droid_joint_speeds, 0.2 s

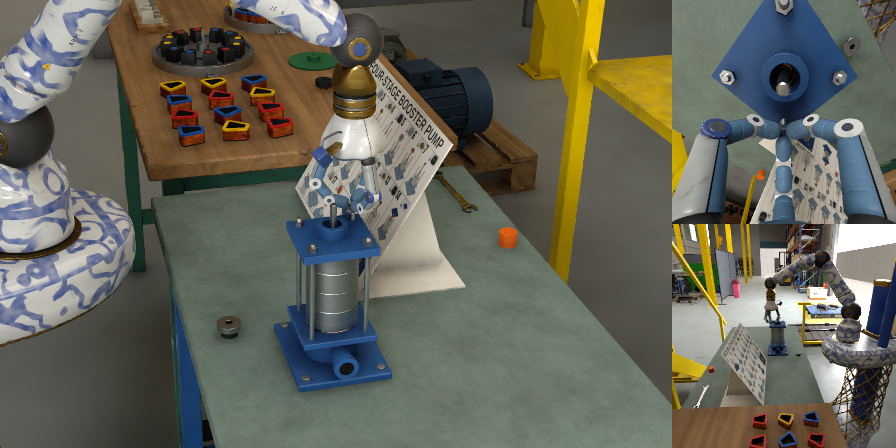R joints 49 29 22 94 -12 59 -113, 466 -262 223, 0 0 -100, 0 100 0, 8, tips 0 -13 131, 10 5 132, -10 5 132. Torso joints 570. Base. Camera -295 -1477 958, 46 76 -47, 86 -51 2

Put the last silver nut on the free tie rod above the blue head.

[-0.02, 0.02, 0.00, 0.01, -0.01, -0.03, 0.02, 1.00, 0.000, 0.000, 0.000, 0.000, 0.000, 0.000, 0.000, 0.000, 0.000, 0.000, 0.000, 0.000, 0.00]
